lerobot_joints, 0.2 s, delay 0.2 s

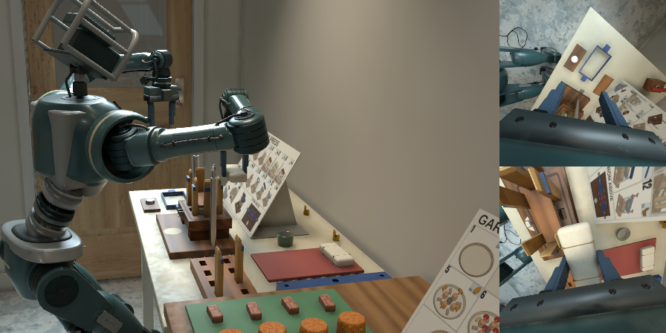R joints 109 55 -94 117 -75 96 -3, 389 -215 223, 0 -1 -100, 92 -40 1, 50. L joints 127 49 -102 110 -62 97 -30, 391 202 302, 0 0 -100, 100 -1 0, 64. Torso joints 301. Base. Camera -561 -1476 658, 60 76 -26, 79 -62 3
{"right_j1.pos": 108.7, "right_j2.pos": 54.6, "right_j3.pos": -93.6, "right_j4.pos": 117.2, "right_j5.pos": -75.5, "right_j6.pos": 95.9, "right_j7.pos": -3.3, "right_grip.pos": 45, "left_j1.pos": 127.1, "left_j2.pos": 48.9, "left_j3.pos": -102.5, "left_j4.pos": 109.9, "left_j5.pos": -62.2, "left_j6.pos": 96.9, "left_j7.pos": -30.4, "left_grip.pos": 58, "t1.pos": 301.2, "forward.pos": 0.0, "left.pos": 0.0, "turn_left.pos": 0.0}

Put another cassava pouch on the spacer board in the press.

{"right_j1.pos": 109.3, "right_j2.pos": 41.6, "right_j3.pos": -90.7, "right_j4.pos": 118.7, "right_j5.pos": -71.8, "right_j6.pos": 94.1, "right_j7.pos": 10.1, "right_grip.pos": 38, "left_j1.pos": 127.1, "left_j2.pos": 48.9, "left_j3.pos": -102.4, "left_j4.pos": 109.8, "left_j5.pos": -62.2, "left_j6.pos": 97.0, "left_j7.pos": -30.4, "left_grip.pos": 58, "t1.pos": 301.0, "forward.pos": 0.0, "left.pos": 0.1, "turn_left.pos": 0.0}
